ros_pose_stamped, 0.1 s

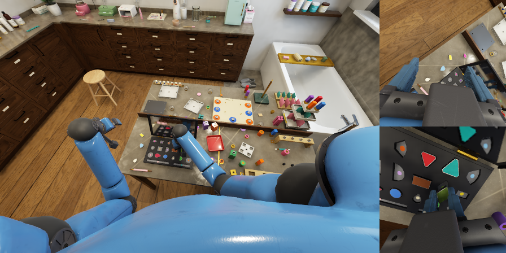R 447 -26 51, 0 0 -100, 23 -97 0, 23. L 505 302 305, 55 11 -83, 41 -90 15, 94. Base. Camera 99 -12 864, 53 -10 -84, -18 -98 0
right_pose: {position: {x: 0.4472, y: -0.0259, z: 0.0506}, orientation: {x: -0.994, y: -0.113, z: -0.003, w: 0.001}}
right_gripper: {position: 0.0233}
left_pose: {position: {x: 0.5049, y: 0.3020, z: 0.3054}, orientation: {x: 0.929, y: 0.222, z: 0.294, w: 0.010}}
left_gripper: {position: 0.0940}
base: {forward: 0.0000, left: 0.0000, turn_left: 0.000}

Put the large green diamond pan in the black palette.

right_pose: {position: {x: 0.4461, y: -0.0263, z: 0.0329}, orientation: {x: -0.994, y: -0.113, z: -0.003, w: 0.001}}
right_gripper: {position: 0.0194}
left_pose: {position: {x: 0.5049, y: 0.3017, z: 0.3055}, orientation: {x: 0.929, y: 0.222, z: 0.295, w: 0.010}}
base: {forward: 0.0001, left: -0.0001, turn_left: 0.000}
